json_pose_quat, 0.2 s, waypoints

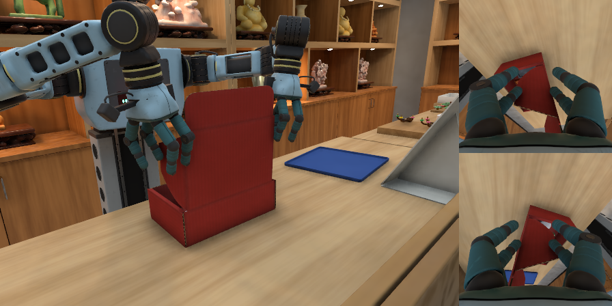R 537 -143 182, -5 15 -99, -95 -32 -1, 50, tips 18 -33 131, 19 33 131, -19 31 131, -19 -33 131. L 536 148 183, -4 -15 -99, 95 -30 1, 50, tips 18 33 131, 19 -33 131, -19 -31 131, -19 33 131. Base. Camera 1019 -364 342, -76 58 -28, 61 79 -4
{"right": {"position": [0.537, -0.143, 0.182], "rotation": [0.049, -0.810, 0.582, 0.063], "gripper": 0.050, "thumb": [0.018, -0.033, 0.131], "index": [0.019, 0.033, 0.131], "middle": [-0.019, 0.031, 0.131], "ring": [-0.019, -0.033, 0.131]}, "left": {"position": [0.536, 0.148, 0.183], "rotation": [0.049, 0.803, 0.590, -0.062], "gripper": 0.050, "thumb": [0.018, 0.033, 0.131], "index": [0.019, -0.033, 0.131], "middle": [-0.019, -0.031, 0.131], "ring": [-0.019, 0.033, 0.131]}, "base": [0.000, 0.000, 0.000]}

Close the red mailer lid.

{"right": {"position": [0.532, -0.131, 0.188], "rotation": [0.080, -0.776, 0.617, 0.104], "gripper": 0.049, "middle": [-0.019, 0.031, 0.130]}, "left": {"position": [0.529, 0.135, 0.189], "rotation": [0.081, 0.770, 0.625, -0.100], "gripper": 0.051, "index": [0.019, -0.034, 0.131], "middle": [-0.019, -0.029, 0.130], "ring": [-0.019, 0.034, 0.131]}, "base": [0.001, -0.001, 0.001]}
